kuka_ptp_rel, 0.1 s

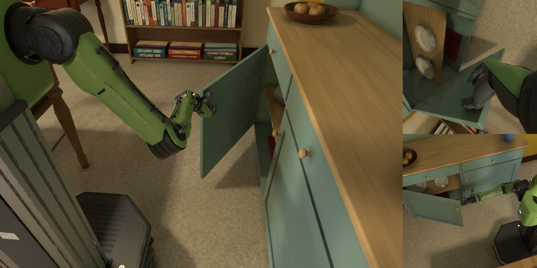R joints -7 36 92 -41 -153, 520 -475 613, 96 -27 -3, -10 -26 -96, 48, tips 15 15 125, 21 78 126, 4 78 125, -12 79 122. Torso joints 499. Camera -458 -512 1232, 76 7 -64, 9 -100 0

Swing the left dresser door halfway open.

PTP_REL {A1 1.76, A2 -2.58, A3 -0.47, A4 -0.12, A5 -0.87}
GRIP(47.3)
